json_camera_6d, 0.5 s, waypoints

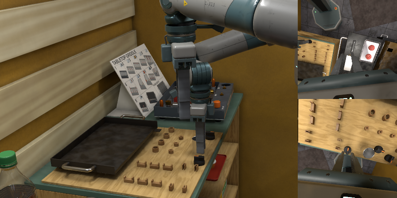R 176 164 1396, 6 95 31, 25 -32 91, 26. L 81 28 962, 6 95 31, 3 31 -95, 28. Base. Camera 1528, -6 -95 -31
{"right": {"position": [0.176, 0.164, 1.396], "rotation": [-0.966, -0.023, 0.256, 0.250, -0.317, 0.915], "gripper": 0.026}, "left": {"position": [0.081, 0.028, 0.962], "rotation": [0.998, -0.064, 0.008, 0.027, 0.306, -0.952], "gripper": 0.028}, "base": [0.000, 0.000, 0.000]}

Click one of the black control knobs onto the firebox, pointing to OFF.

{"right": {"position": [0.171, 0.195, 1.408], "rotation": [-0.951, -0.040, 0.307, 0.303, -0.316, 0.899], "gripper": 0.026}, "left": {"position": [0.081, 0.028, 0.962], "rotation": [0.998, -0.064, 0.008, 0.027, 0.306, -0.952], "gripper": 0.028}, "base": [0.000, 0.000, 0.000]}
